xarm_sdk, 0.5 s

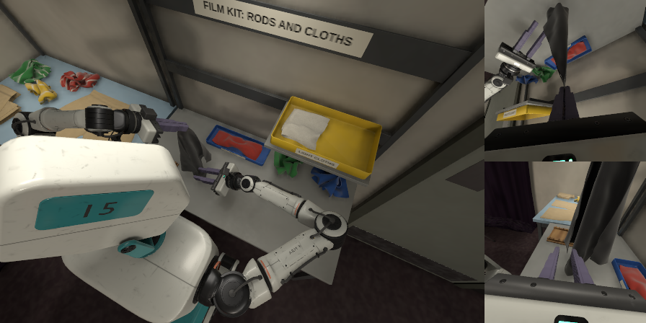R 371 90 133, -2 91 -42, 100 3 0, 30. L 421 136 372, 65 -35 -67, 48 88 0, 2. Base. Camera 77 -259 973, 44 22 -87, 43 -90 -1
right.set_servo_cartesian([370.7, 90.3, 133.5, -179.6, -65.1, 91.1])
right.set_gripper_position(200)
left.set_servo_cartesian([421.1, 136.0, 371.8, -179.9, 47.9, 151.7])
left.set_gripper_position(13)
base.move(0.0, 0.0, 0.0)

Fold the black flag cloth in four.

right.set_servo_cartesian([369.0, 111.3, 123.1, -179.8, -65.1, 91.2])
left.set_servo_cartesian([421.0, 136.0, 371.8, -179.8, 48.0, 151.6])
left.set_gripper_position(0)
base.move(-0.1, 0.0, 0.0)
